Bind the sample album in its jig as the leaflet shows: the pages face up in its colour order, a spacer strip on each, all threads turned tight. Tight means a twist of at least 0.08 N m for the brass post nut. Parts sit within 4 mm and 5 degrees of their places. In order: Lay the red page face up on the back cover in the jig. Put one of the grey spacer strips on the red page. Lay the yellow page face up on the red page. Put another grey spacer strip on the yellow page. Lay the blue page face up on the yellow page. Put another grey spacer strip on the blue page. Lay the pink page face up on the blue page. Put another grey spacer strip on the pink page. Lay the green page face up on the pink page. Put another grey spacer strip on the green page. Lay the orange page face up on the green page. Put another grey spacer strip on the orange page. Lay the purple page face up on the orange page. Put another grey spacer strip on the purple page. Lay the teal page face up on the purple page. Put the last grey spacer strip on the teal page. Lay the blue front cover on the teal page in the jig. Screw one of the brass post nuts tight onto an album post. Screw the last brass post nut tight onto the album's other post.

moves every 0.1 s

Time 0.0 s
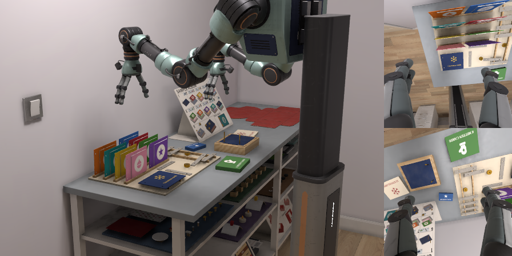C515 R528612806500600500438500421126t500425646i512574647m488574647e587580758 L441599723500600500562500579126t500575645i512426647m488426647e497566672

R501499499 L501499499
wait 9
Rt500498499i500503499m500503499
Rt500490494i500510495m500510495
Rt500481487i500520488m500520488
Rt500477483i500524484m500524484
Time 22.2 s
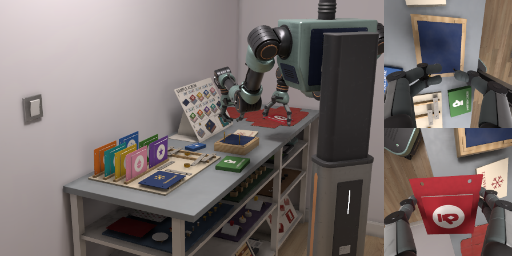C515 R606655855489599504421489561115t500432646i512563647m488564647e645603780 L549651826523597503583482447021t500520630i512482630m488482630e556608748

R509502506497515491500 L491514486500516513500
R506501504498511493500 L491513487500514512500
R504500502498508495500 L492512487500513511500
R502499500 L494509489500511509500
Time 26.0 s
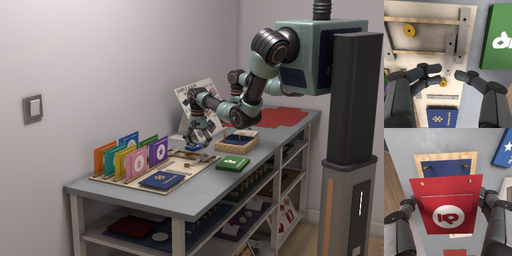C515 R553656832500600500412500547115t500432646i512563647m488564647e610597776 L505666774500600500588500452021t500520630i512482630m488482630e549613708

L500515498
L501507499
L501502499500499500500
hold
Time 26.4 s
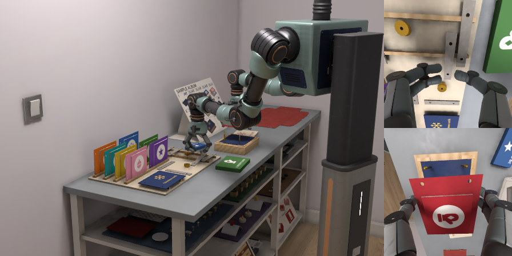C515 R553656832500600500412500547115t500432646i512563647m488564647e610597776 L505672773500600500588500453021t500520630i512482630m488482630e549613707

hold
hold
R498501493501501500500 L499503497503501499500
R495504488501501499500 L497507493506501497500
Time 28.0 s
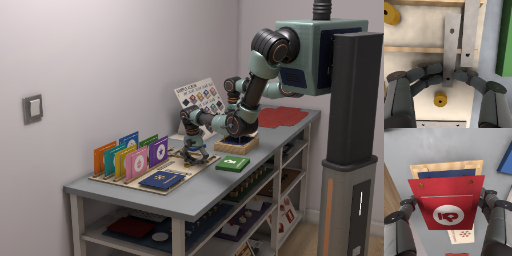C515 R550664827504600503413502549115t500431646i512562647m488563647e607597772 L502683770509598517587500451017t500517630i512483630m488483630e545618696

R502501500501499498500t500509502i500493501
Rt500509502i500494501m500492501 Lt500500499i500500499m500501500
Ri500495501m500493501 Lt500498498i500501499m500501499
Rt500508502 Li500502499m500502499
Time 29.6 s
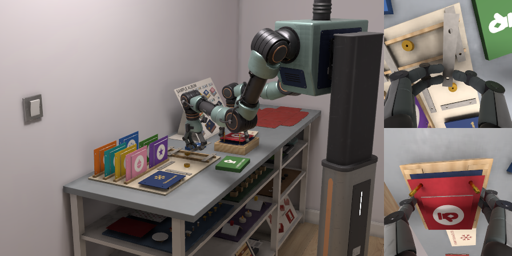C515 R550671827508599507413503549115t500431646i512563647m488564647e606595773 L503668774509599512565503424014t500516629i512485630m488485631e545615702

L502491508499520502500
L502491508499520503500
L502491508499519503500
L502491508499519503500
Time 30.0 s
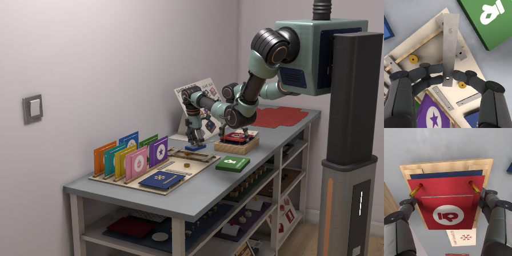C515 R550671827508599507413503549115t500431646i512563647m488564647e606596773 L504664777508599507541503409014t500516629i512485630m488485631e545612707

L502491508499520503500
L502491508499520503500
L502491508499520503500
L502491508499520503500
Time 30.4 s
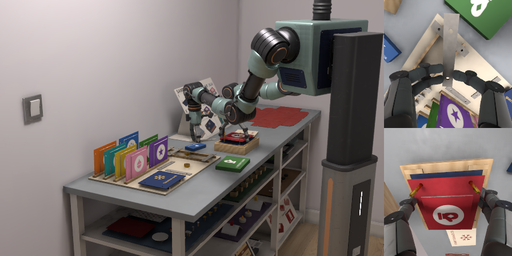C515 R550671827508599507413503549115t500431646i512563647m488564647e606596773 L504661781506600504513503401014t500516629i512485630m488485631e545609712

L502491508499520503500
L502491508499520503500
L502491508499519503500
L502491507499518503500
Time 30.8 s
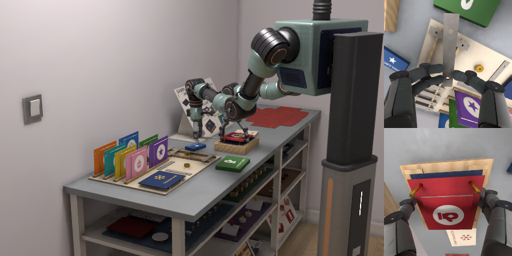C515 R550671827508599507413503549115t500431646i512563647m488564647e606596773 L504658784503600502488502401014t500516629i512485630m488485631e546607716

L502492506499516502500
L502494504499512502500
L501496503500508501500
hold
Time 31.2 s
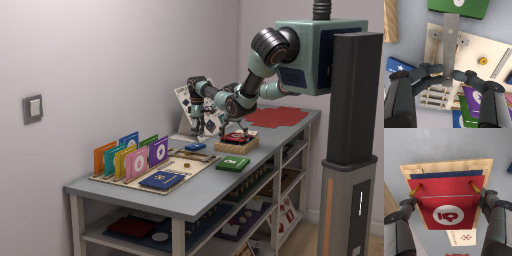C515 R550671827508599507413503549115t500431646i512563647m488564647e606596773 L505656787500600500469500405014t500516629i512485630m488485631e546605718

hold
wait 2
R501499499t500505501i500496501m500495501
R501500499t500502500i500499500m500498500 Li500503499m500504498
R501499499t500499500i500501500m500501500
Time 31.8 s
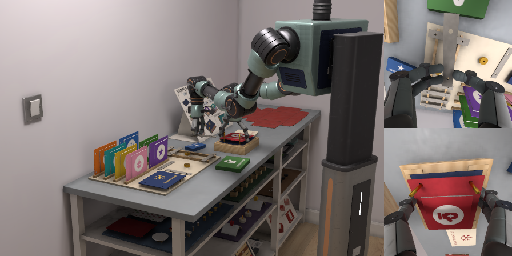C515 R550671827508599507413503549116t500430645i512563647m488564647e606595773 L505656786501600500469501405014t500516629i512485630m488485631e546605718

R502497499t500498500i500502500m500502500
R503489500t500497500i500504500m500504500 L501499499
R504479501t500496500i500505500m500504500
R508472505t500491497i500513498m500512498
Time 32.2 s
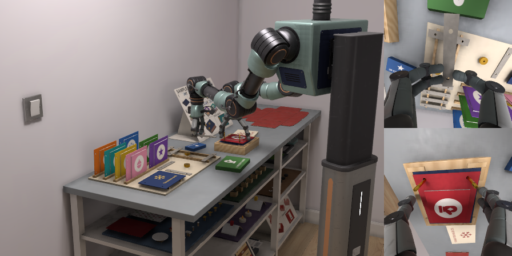C515 R551667828508599507413503549124t500427645i512567646m488568646e607597772 L504656786501600500469500405014t500516630i512485630m488485630e546605718

R512471507t500492497i500513497m500512497
R512477507
R509483506
R506491503
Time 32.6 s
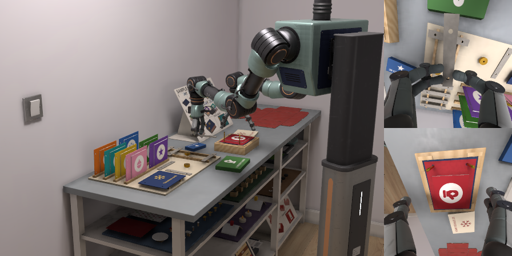C515 R555657831507599507413503549126t500419642i512579644m488579644e609599772 L505656786501600500469500405014t500516630i512485630m488485630e546605718

hold
hold
hold
B500499499
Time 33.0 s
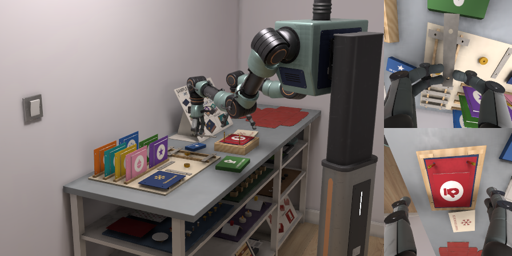C515 R555657831508599507413503549126t500418642i512580644m488580643e609599772 L505656786501600500469501405014t500516630i512485630m488485630e546605718

B499491494
R501498499 B498477484
B497461473
L507497503499500501500 B496449463
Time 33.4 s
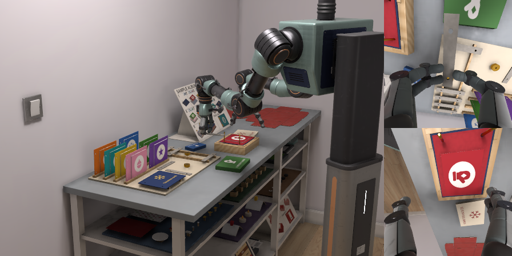C515 R571656840509599507416504554126t500418642i512580644m488580643e619599777 L518656798501600501464501407014t500516630i512485630m488485630e555605726

B495444460
B495443459
B496452466
B497465474
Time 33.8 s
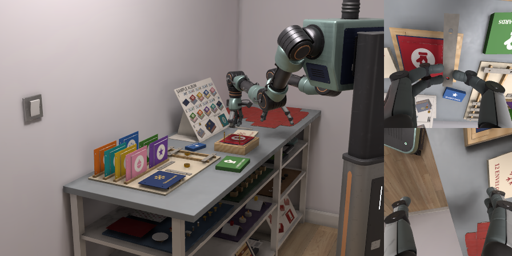C515 R609657857508600505422503563126t500418642i512580644m488580643e649599788 L552656821500600499454499411014t500516630i512485630m488485630e579605745

B498482486
hold
hold
hold
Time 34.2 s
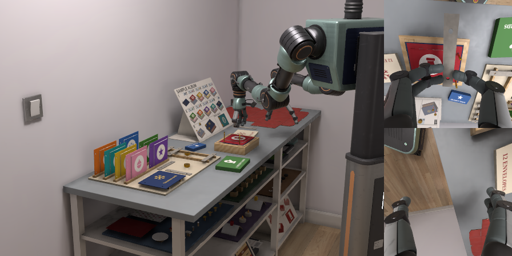C515 R612656857509599506423503564126t500418642i512580644m488580643e655599790 L554656823501600500453500412014t500516630i512485630m488485630e584605749

hold
hold
hold
hold
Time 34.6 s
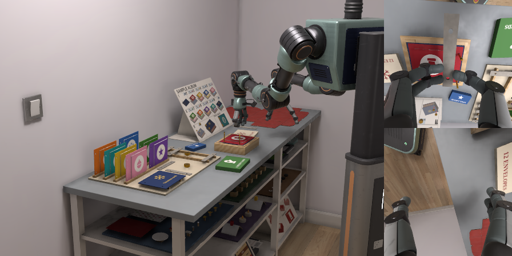C515 R613657858509599506423503564126t500418642i512580644m488580643e655599790 L555656823500600500453500412014t500516630i512485630m488485630e584605749

hold
hold
L501499500
L503499502500501500500
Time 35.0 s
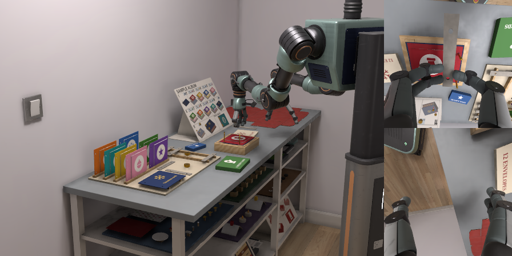C515 R612657858509599506423503564126t500418642i512580644m488580643e655599790 L555656823501600500453500412014t500516630i512485630m488485630e584605749

hold
hold
hold
hold
hold
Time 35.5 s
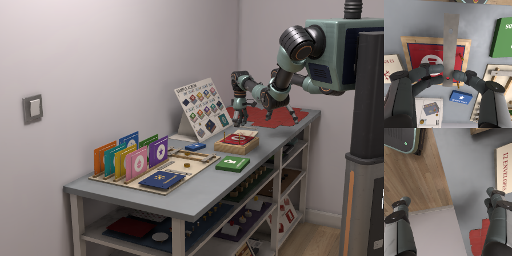C515 R613657858509599506423503564126t500418642i512580644m488580643e655599790 L555656824501600500452500412014t500516630i512485630m488485630e584604749

hold
L491501498
L481503498501500501500
L473504497
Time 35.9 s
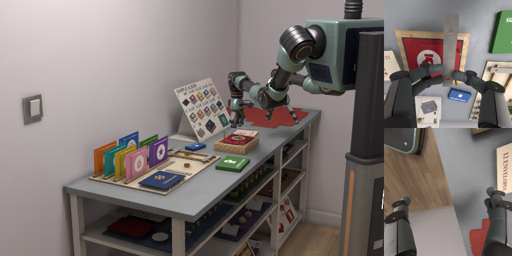C515 R613657858509599506423503564126t500418642i512580644m488580643e655599790 L551657824500600500452500412014t500516630i512485630m488485630e581604749

L472505497501499500500
L475504497
L481503498
L490505499
